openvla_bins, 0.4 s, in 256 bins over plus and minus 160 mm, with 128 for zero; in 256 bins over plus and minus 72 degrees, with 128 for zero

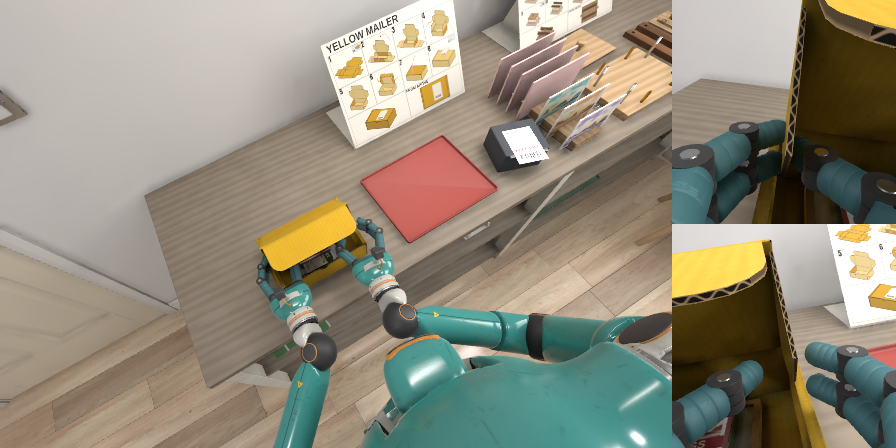R 39 12 781, -37 -75 55, 93 -34 17, 27, tips 0 -22 145, 12 21 146, -12 22 146. L -152 89 773, -50 -68 53, 84 -53 11, 0, tips 0 8 144, 12 -5 146, -12 -6 146. Base. Camera 1609, -11 -47 -88

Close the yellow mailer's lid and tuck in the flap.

148 128 115 124 131 97 71 128 126 128 128 131 128 128 130 128 128 128 128 128 128 128 0 128 128 128 128 128 128 128 128 128 128 128 128
